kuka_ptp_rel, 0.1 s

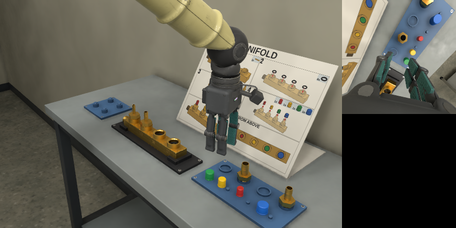R joints 154 26 -14 97 -20 -52 65, 699 -552 104, 1 0 -100, -97 -24 -1, 42. Torso joints 527. Camera 125 -1006 537, 60 66 -45, 74 -67 0

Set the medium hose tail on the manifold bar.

PTP_REL {A1 -0.11, A2 2.91, A3 0.84, A4 -2.14, A5 -2.97, A6 -1.71, A7 -8.58}
